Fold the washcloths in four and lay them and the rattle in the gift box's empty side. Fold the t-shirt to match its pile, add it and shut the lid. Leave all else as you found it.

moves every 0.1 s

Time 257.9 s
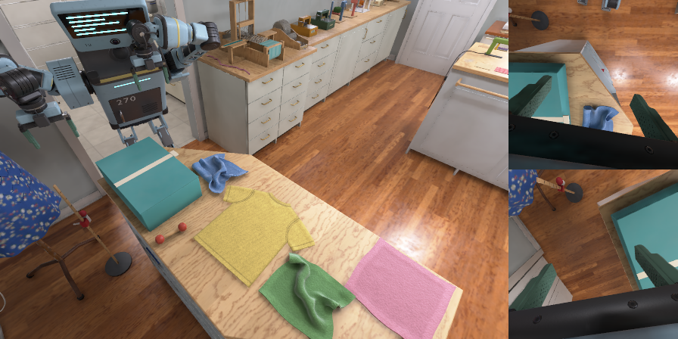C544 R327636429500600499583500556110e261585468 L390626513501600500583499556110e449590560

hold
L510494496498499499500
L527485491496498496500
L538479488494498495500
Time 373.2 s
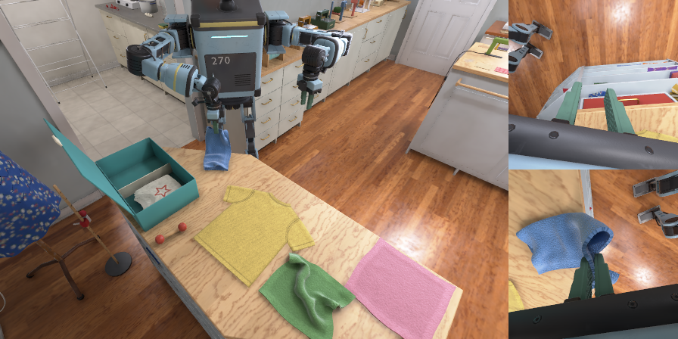C544 R456674495500600497502503600006e384598513 L557644503501600500547499412032e601599566

R500503495510500500500
R500504494510500500500
R500505493509500500500
R500505492509500500500
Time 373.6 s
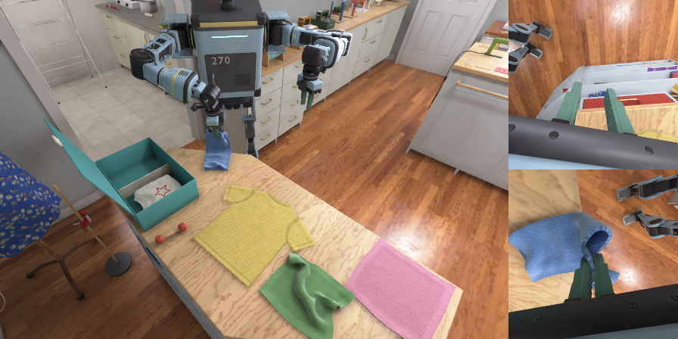C544 R456677492500599513501487599006e386602512 L557644503501600500547499412032e601599566

R500505492508500500500
R500506492508500501500
R500506492508500501500
R500505492508501500500e512505498
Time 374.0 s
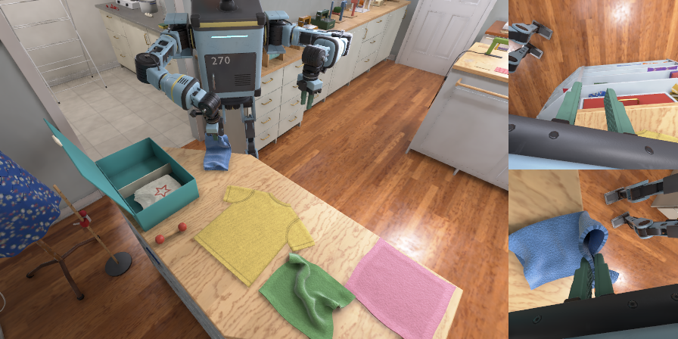C544 R456679488500597525502475597006e391606512 L557644503501600500547499412032e601599566

R500505493508500500500
R500504494507500500500
R500503496505500500500
hold
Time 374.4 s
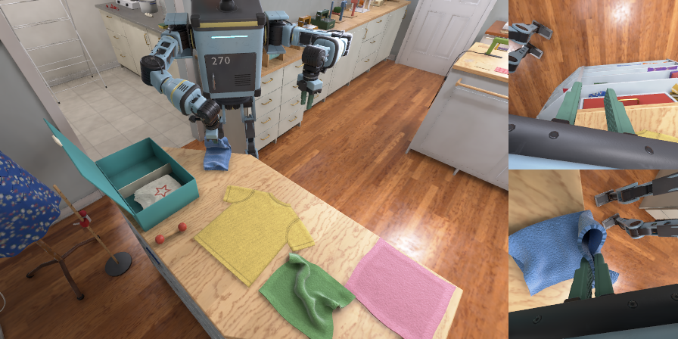C544 R456680486501594534502466594006e395608511 L557644503501600500547499412032e602599566

R500500500501500500500
R500500500
hold
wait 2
R500498498
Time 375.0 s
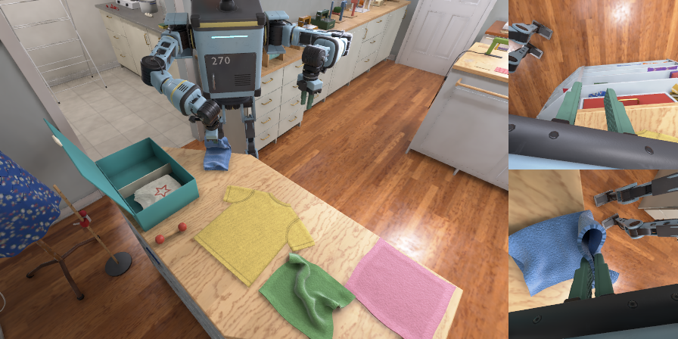C544 R456680486501594534502466594006e396609511 L557644503501600500547499412032e602599566

R500495496
R500493494
R500492492
R500493491
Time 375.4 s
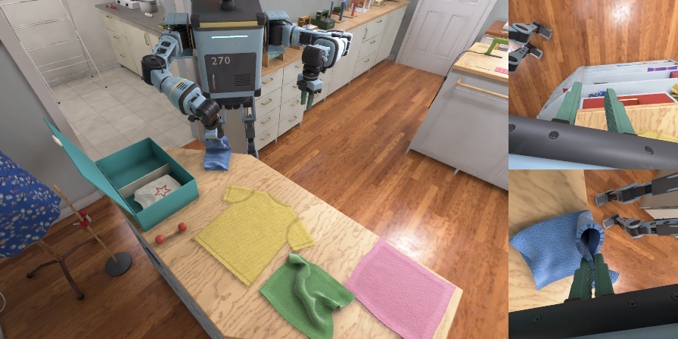C544 R456677483501594534502466594006e397608511 L557644503501600500547499412032e602599566

R500496490
R500500490
R500502489
R500502488
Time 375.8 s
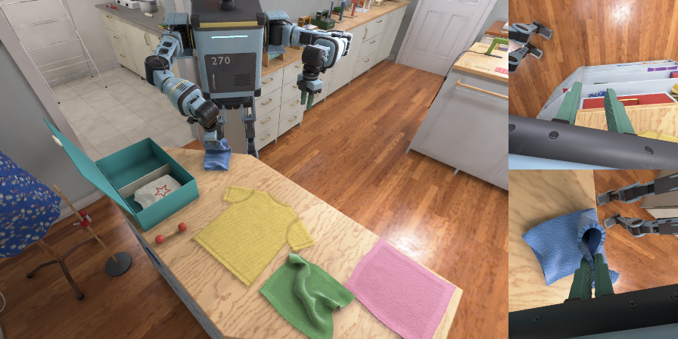C544 R456677478501594534502466594006e400608510 L557644503501600500547499412032e602599566

R500503488
R500503488
R500504488
R500505489
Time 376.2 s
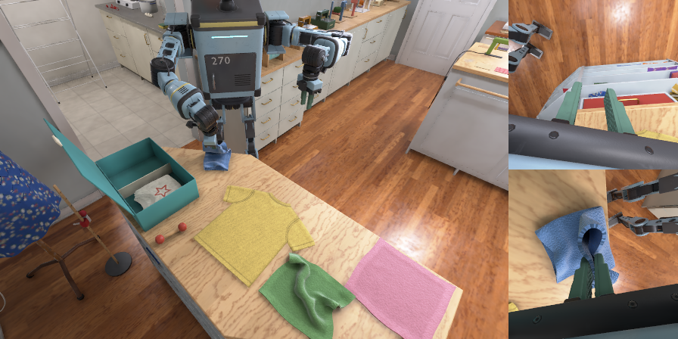C544 R456679473501594534502466594006e405610510 L557644503501600500547499412032e602599566

R500507490499500500500
R500508490498500500500
R500508490
R500508491499500500500
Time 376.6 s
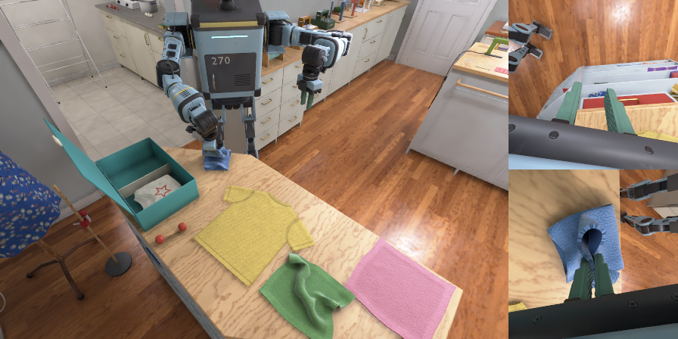C544 R456682468501595533502467595006e410613511 L557644503501600500547499412032e602599566

R500508491
R500507492499500500500
R500505495
R500502498
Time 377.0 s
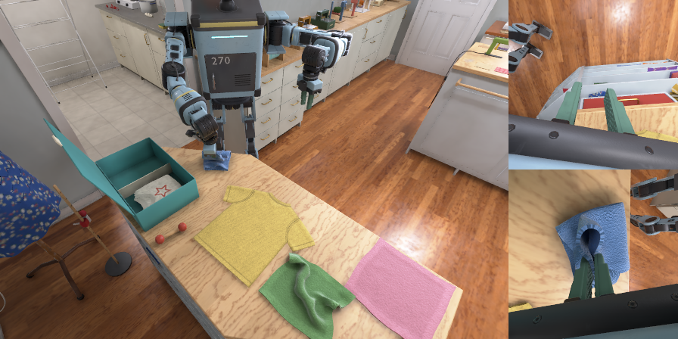C544 R456685465501595531502469595006e415615512 L557644503501600500547499412032e602599566

hold
hold
R500502499499500500500
R500505499
R501508499498500500500
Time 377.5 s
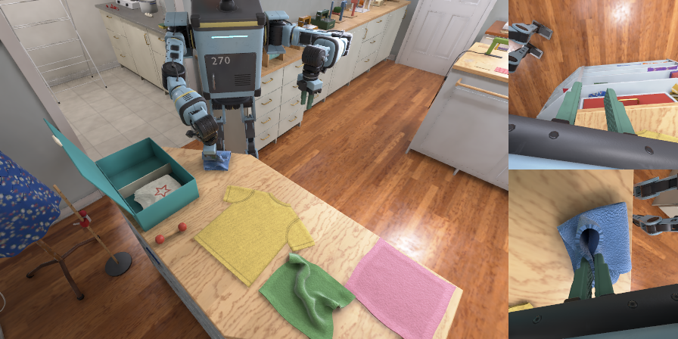C544 R455686465501595530502470595006e415615512 L557644503501600500547499412032e602599566

R501510498497500500500
R501511498497500500500
R500511498497500500500
R501508498
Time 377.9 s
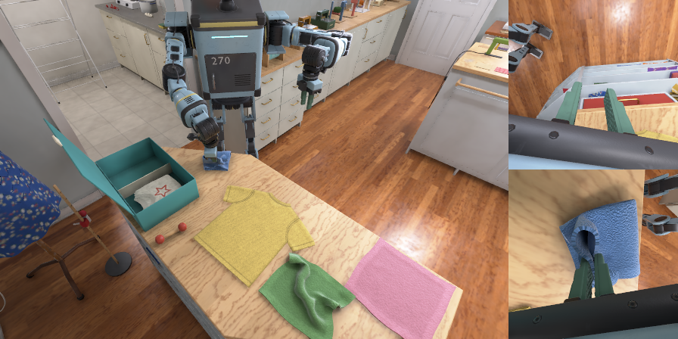C544 R456690464501597526502474597006e415617512 L557644503501600500547499412032e602599566

R500505498498500500500
R500503499
hold
hold
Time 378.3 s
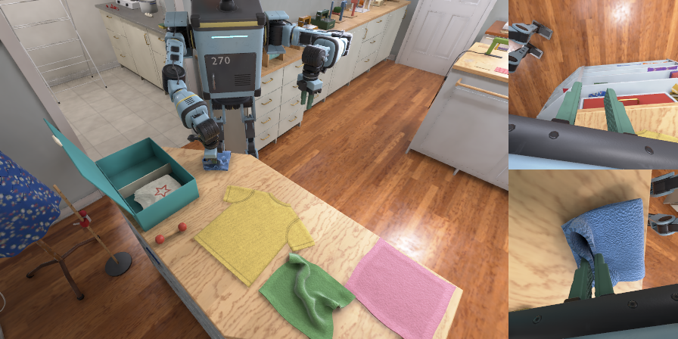C544 R456692464501597524502476597006e415618512 L557644503501600500547499412032e602599566

hold
R501500500500500500524
hold
hold
hold
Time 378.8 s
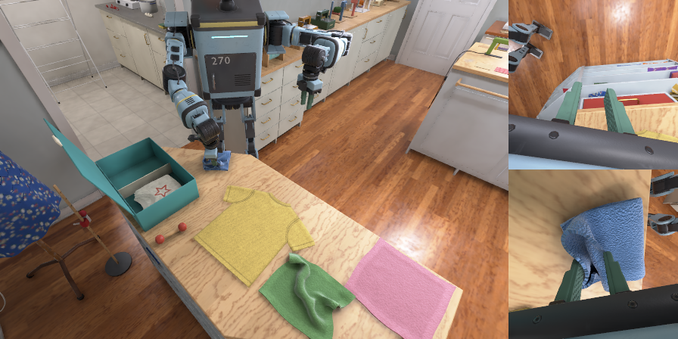C544 R456692464501597524502476597030e415618512 L557644503501600500547499412032e602599566

hold
hold
hold
hold
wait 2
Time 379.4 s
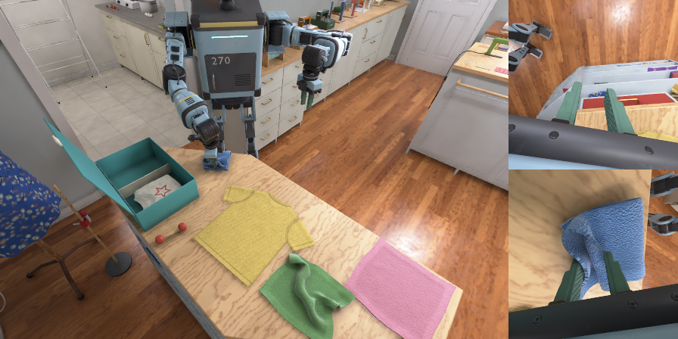C544 R456692464501597524502476597030e415618512 L557644503501600500547499412032e602599566

R499498499499500500500e499494499
R499494496497500500500e494491498
R499488494494500500500e487488497
R499485495493500500500e482485496
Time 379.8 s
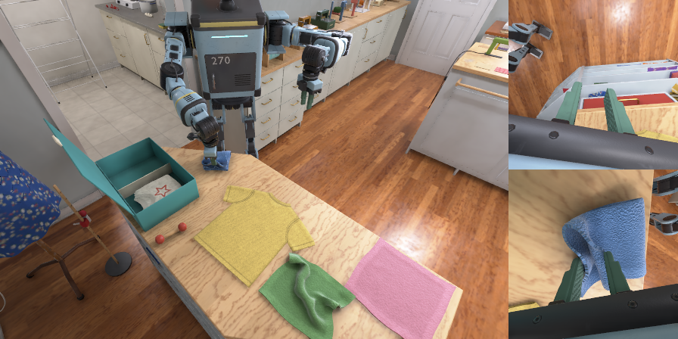C544 R456689462500598520502480598030e412615511 L557644503501600500547499412032e601599566

R499481496492500500500
R500481501492500500500
R500482506493500500500
R500485511495500500500
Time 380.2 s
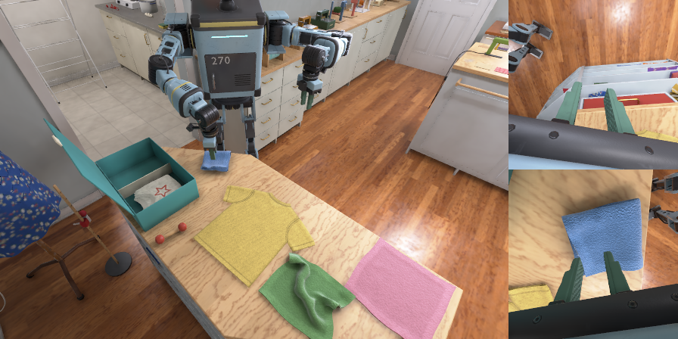C544 R456681462500600508502492600030e402607510 L557644503501600500547499412032e601599566

R500487515496500500500
R500487516496500500500
R500488514497500500500
R500492512498500500500
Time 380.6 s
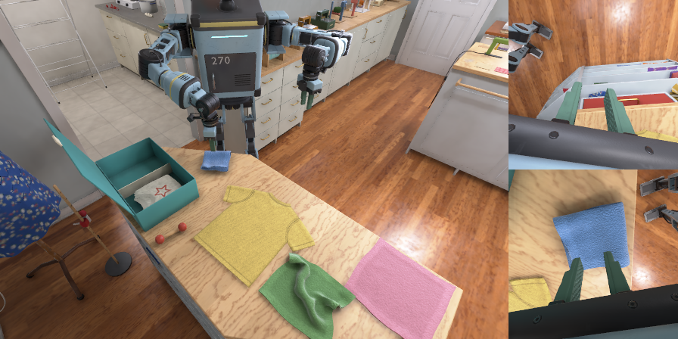C544 R456676468500600502502498600030e395601511 L557644503501600500547499412032e601599566

R500495507498500500500
hold
hold
hold
hold
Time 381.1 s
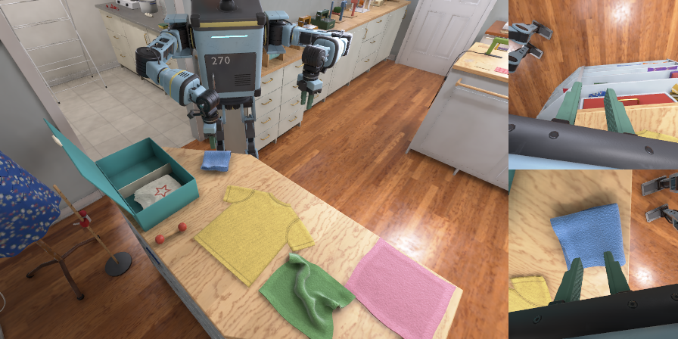C544 R456674471500600500502500600030e393600511 L557644503501600500547499412032e601599566

hold
R501500500
hold
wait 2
R500504499500500500506
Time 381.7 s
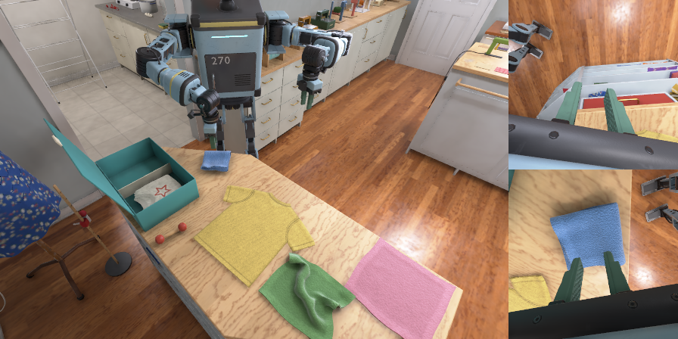C544 R456674471500600500502500600030e393600511 L557644503501600500547499412032e601599566

R500510497
R501516496e506506499
R501519495
R501520494
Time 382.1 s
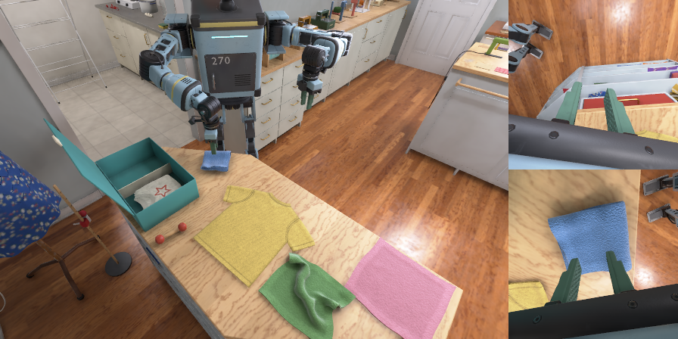C544 R456681469500600500502500600036e396603511 L557644503501600500547499412032e602599566

R501521494
R501521496
R501521497
R501521499
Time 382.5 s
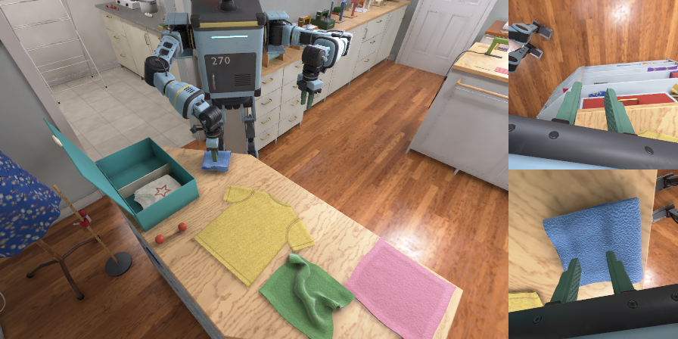C544 R457691467500600500502500600036e399609511 L557644503501600500547499412032e602599566

R500521500
R499517500
R500512500
R500506500
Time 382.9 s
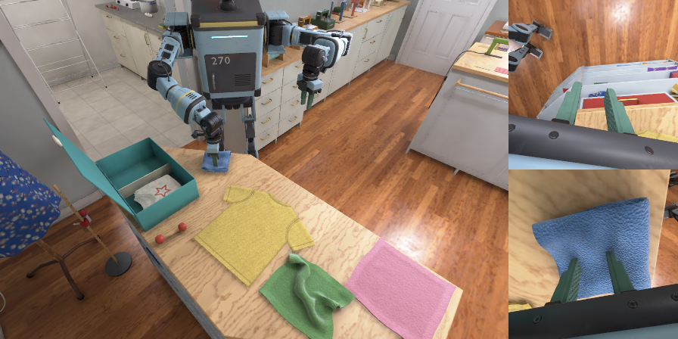C544 R457697467500600500502500600036e401614511 L557644503501600500547499412032e602599566

hold
hold
R500502503
R500501505e498496500
R500501509e496495500
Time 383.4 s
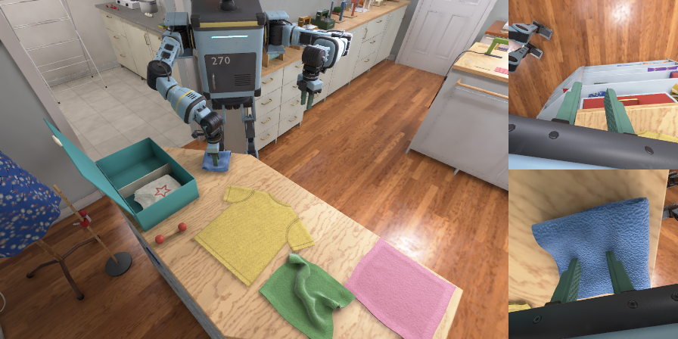C544 R457697468500600499502501600036e400613511 L557644503501600500547499412032e601599566

R500501512e494497500
R499502513e493498500
R499501513
R499501513501500500500
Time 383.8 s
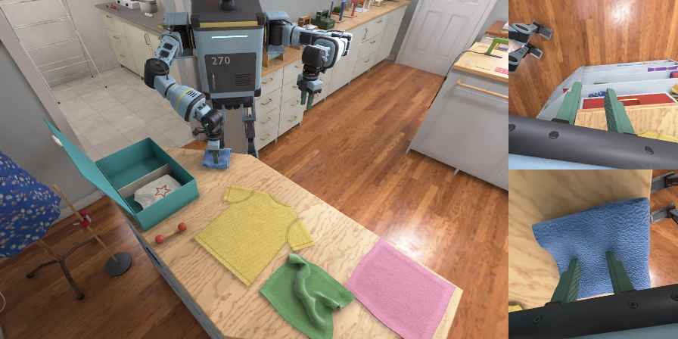C544 R457697473500600499502501600036e397612511 L557644503501600500547499412032e602599566

R499502513
R499502513
R500502514
R500502514
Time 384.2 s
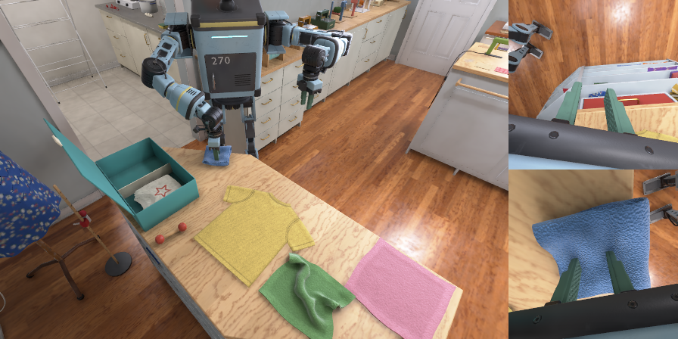C544 R457697478500600500502500600036e395611511 L557644503501600500547499412032e602599566

R499501513
R499501511
R499502508
hold
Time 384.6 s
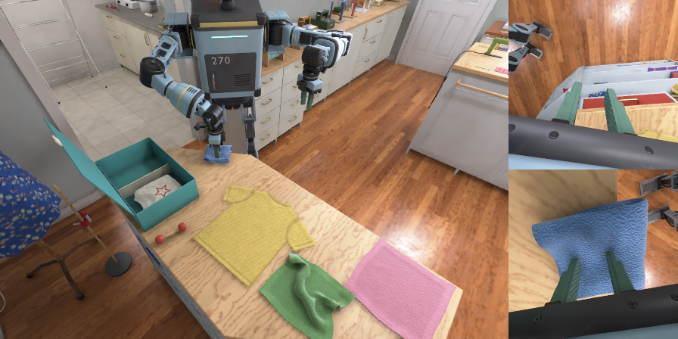C544 R457697482500600500502500600036e393611512 L557644503501600500547499412032e601599566

hold
hold
R499495502499500500504
R499488503497500500500
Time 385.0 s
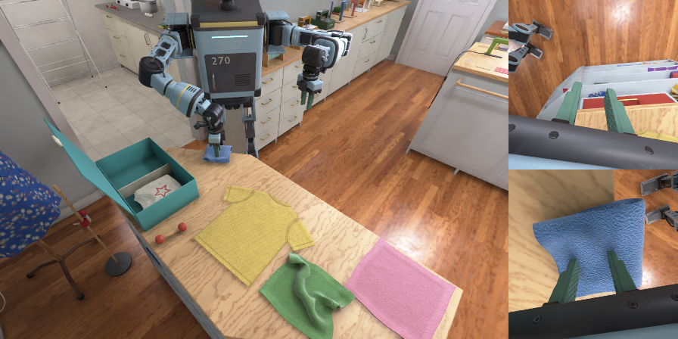C544 R457695483500600498502502600040e393610512 L557644503501600500547499412032e602599566

R498482504494500500500e492483500
R498479507492500500500e491479500
R498482510488500500500
R499488513485500500500
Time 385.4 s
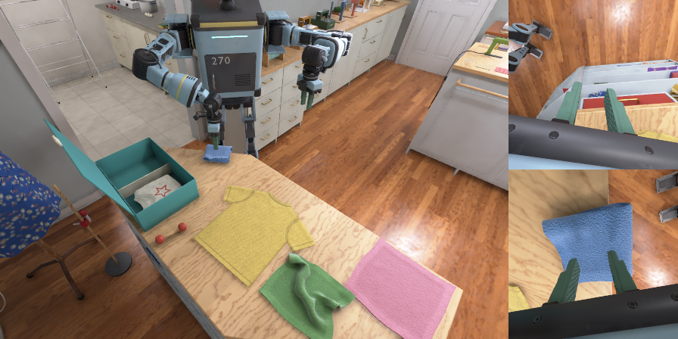C544 R456688486500599486502514599040e389602512 L557644503501600500547499412032e602599566

R500491515485500500500
R500493517485500500500
R500494518484500500500
R500495518484500500500
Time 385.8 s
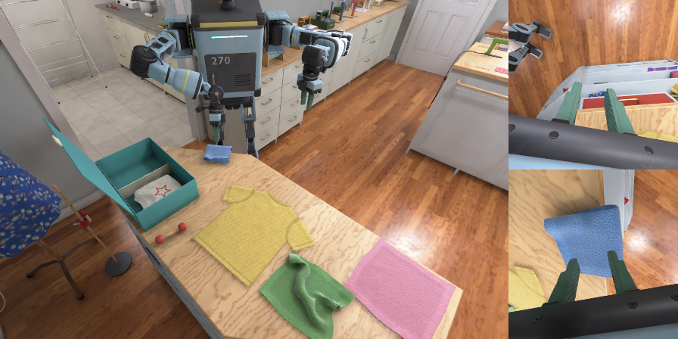C544 R456684494499591459501541591040e388599512 L557644503501600500547499412032e602599566

R500498517484500500500e511503498
R500502516484500500500e516507498
R501505517484500500500
R500507517484500500500
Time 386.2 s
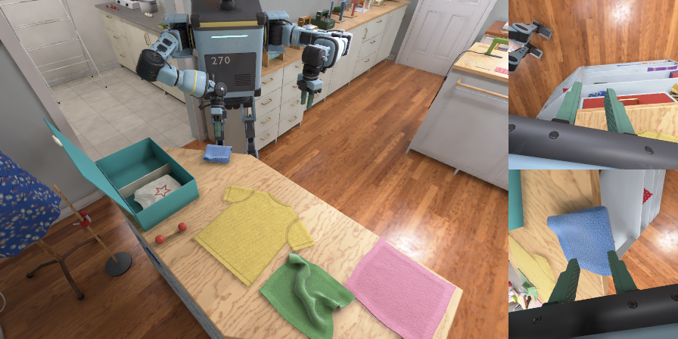C544 R456685500499580440501560580040e394603511 L557644503501600500547499412032e601599566

R500509516484500500500
R500510514485500500500
R500513511486500500500
R500516508488500500500
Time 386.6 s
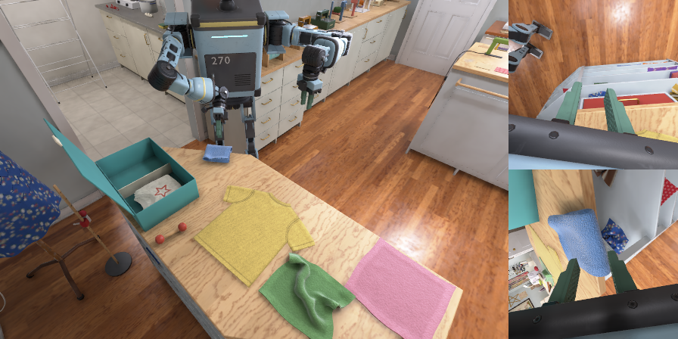C544 R456691507499562422501578562040e404614511 L557644503501600500547499412032e601599566

R500516504492500500500e516519504
R500514500496500500500e511511503
R500508498498500500500
hold
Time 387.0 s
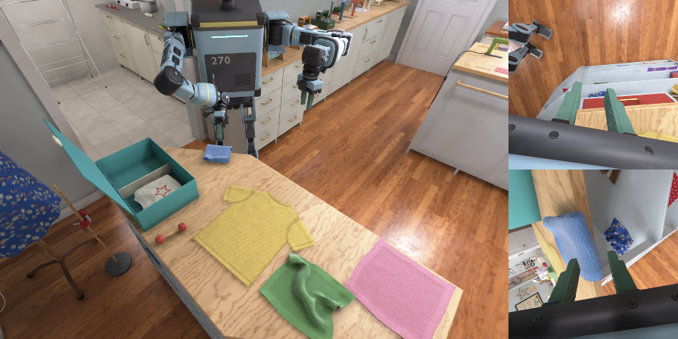C544 R456695507499557418501582557040e409620512 L557644503501600500547499412032e601599566

hold
hold
R500500500500500500522
hold
hold
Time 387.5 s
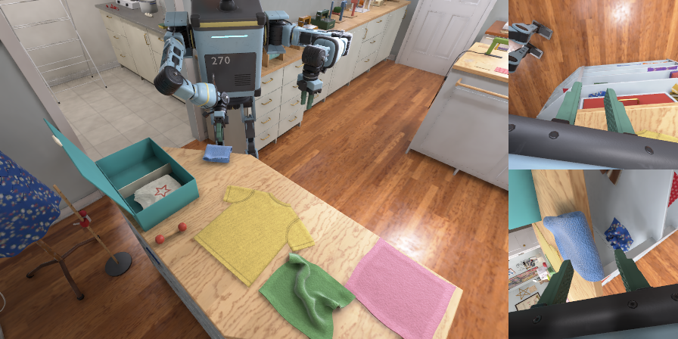C544 R456695507499557418501582557062e409620512 L557644503501600500547499412032e601599566

hold
R500501499
R501502495
R501502491
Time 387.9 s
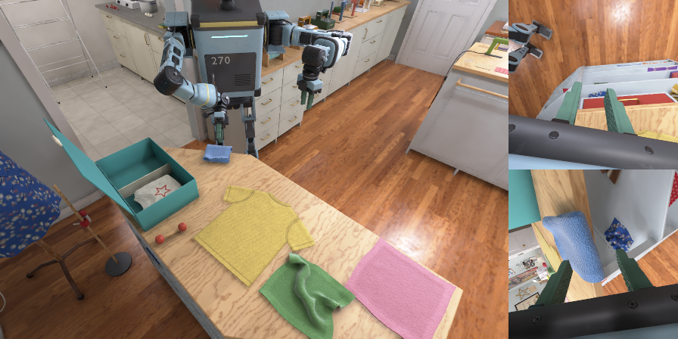C544 R457696505499557418501582557062e408620512 L557644503501600500547499412032e601599566

R501502487
R501503485e488505501
R500503485e482510502
R500503485e483510503
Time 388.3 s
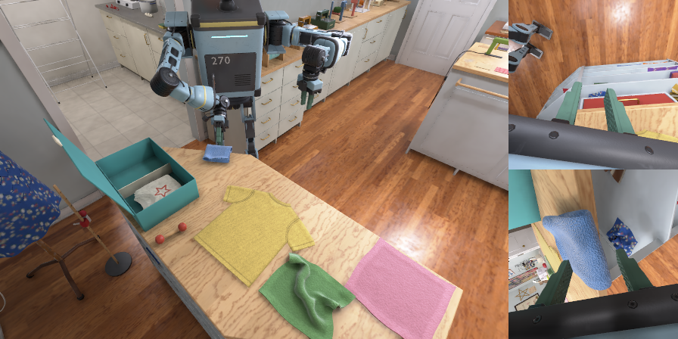C544 R457697499499557418501582557062e404621513 L557644503501600500547499412032e601599566

R500502484e487506502
R500501486
R500500490
R500499493
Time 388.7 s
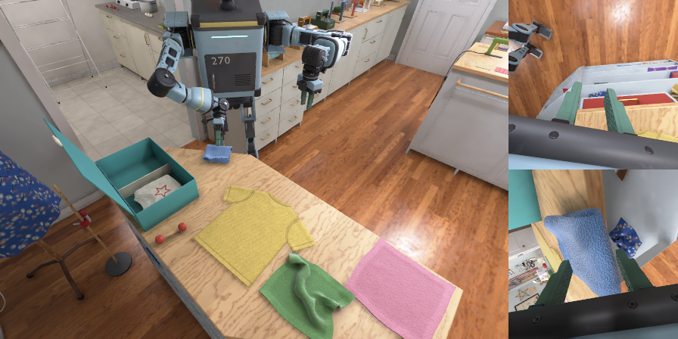C544 R457697494499557418501582557062e400622513 L557644503501600500547499412032e601599566

R500500497
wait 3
R500500500500500500496
hold
R500500500500500500496
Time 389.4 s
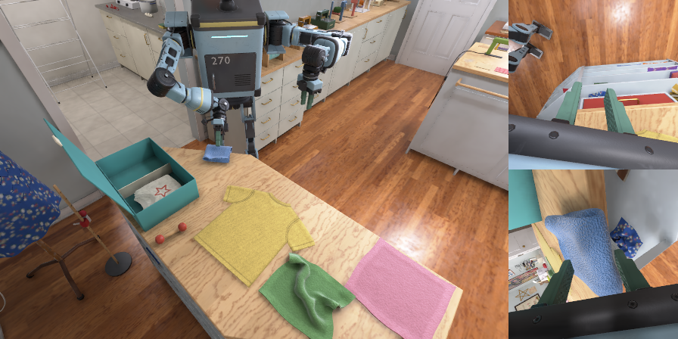C544 R457697493499557418501582557058e400622513 L557644503501600500547499412032e601599566

R500500500500500500496
hold
R500500500500500500496
hold
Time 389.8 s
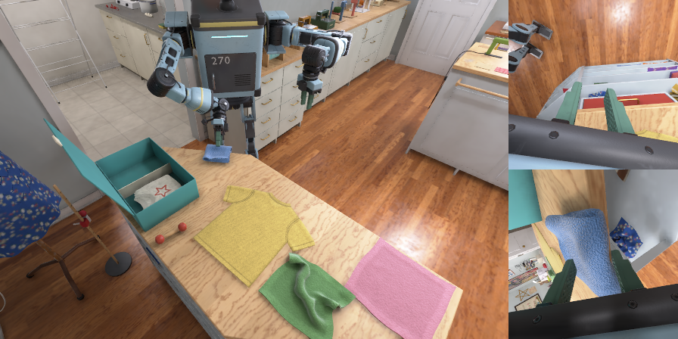C544 R457697493499557418501582557050e400622513 L557644503501600500547499412032e601599566

R500500500500500500496
hold
R500500500500500500496
hold
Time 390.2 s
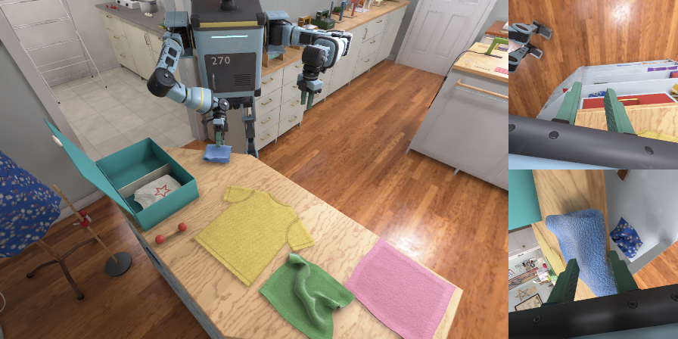C544 R457697493499557418501582557042e400622513 L557644503501600500547499412032e601599566

R500500500500500500496
hold
R500500500500500500496
hold
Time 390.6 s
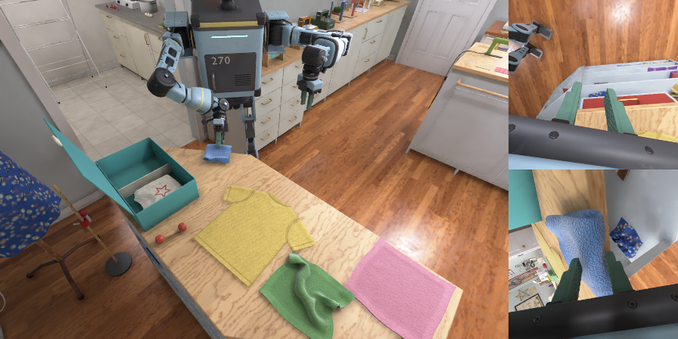C544 R457697493499557418501582557034e400622513 L557644503501600500547499412032e601599566

R500500500500500500496
hold
R500500500500500500496
hold
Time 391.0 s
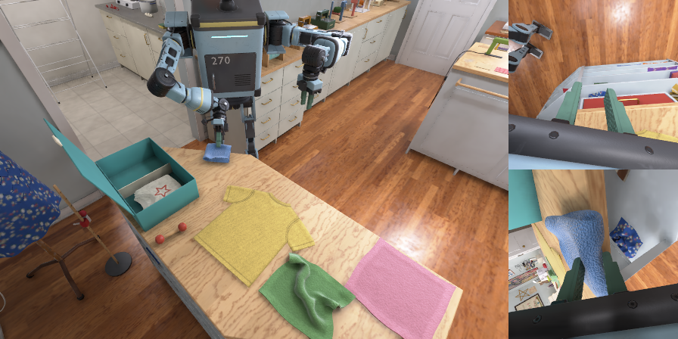C544 R457697493499557418501582557026e400622513 L557644503501600500547499412032e601599566

R500500500500500500496
hold
R500500500500500500496
hold
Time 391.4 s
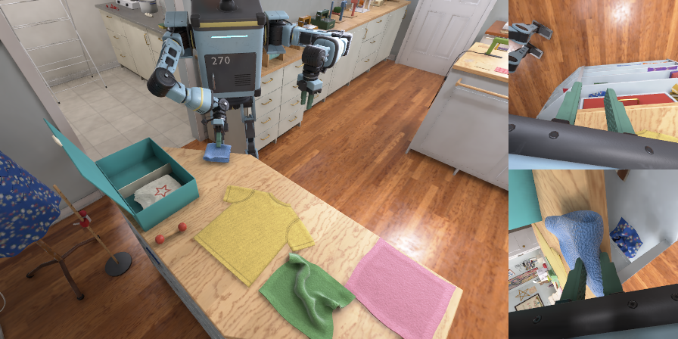C544 R457697493499557418501582557020e400622513 L557644503501600500547499412032e601599566

R500500500500500500496
hold
R500500500500500500496
hold
R500500501500500500496
hold
R500501500500500500505
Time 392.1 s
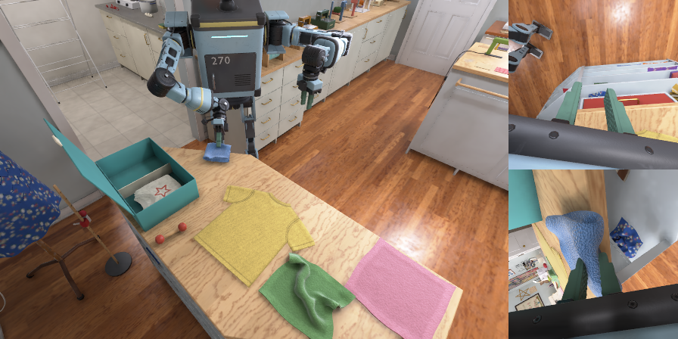C544 R457697493499557418501582557016e400622513 L557644503501600500547499412032e601599566

hold
hold
hold
R500495500502500500500
R499489500504500500500
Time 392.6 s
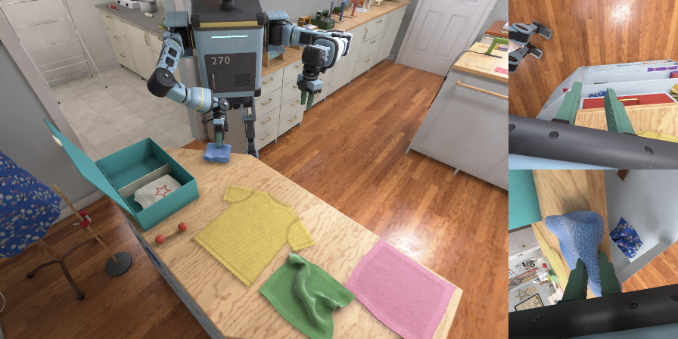C544 R457697493499558418501582558016e399622513 L557644503501600500547499412032e601599566

R499483499506500500500
R499480499507500500500
R499478497507501500500
R500478496508500500500e490476498
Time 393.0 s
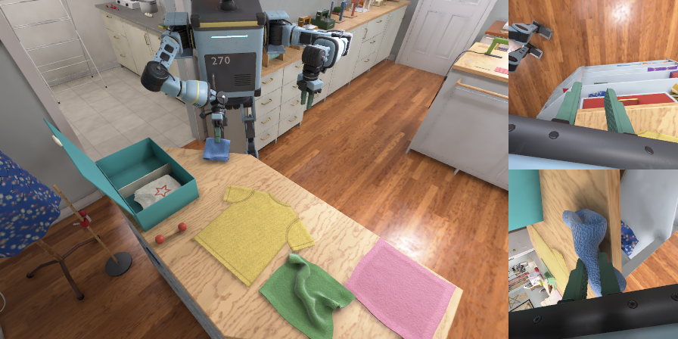C544 R456688493499566425501575566016e394614512 L557644503501600500547499412032e601599566

R500479495509500500500
R500479494510500500500
R499479494510500500500
R499478493510500500500
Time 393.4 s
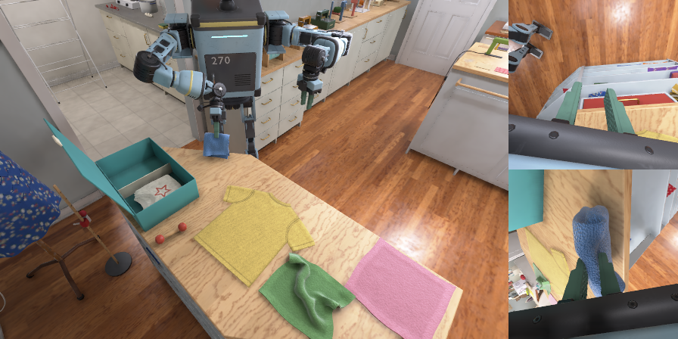C544 R456680491499575433501567575016e389604512 L557644503501600500547499412032e601599566

R500479494510500500500
R501479493509500500500
R500479493509500501500
R500479493509500500500
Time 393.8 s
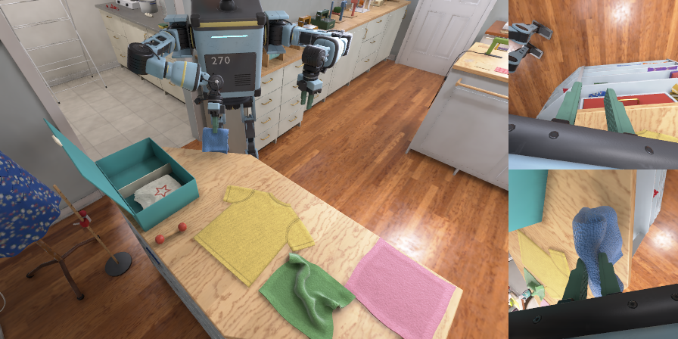C544 R456670488499583445501555583016e385596513 L557644503501600500547499412032e601599566

R500478494509500500500e495482503
R500478493508500500500
R500478492507500500500
R500479492508501500500
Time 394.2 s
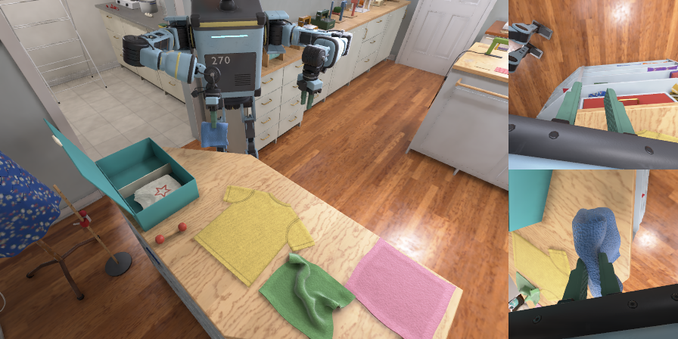C544 R456659485500590457501543590016e383589514 L557644503501600500547499412032e601599566

R500479492507501500500
R500479493507500500500
R500478493507500500500
R500479493507500500500
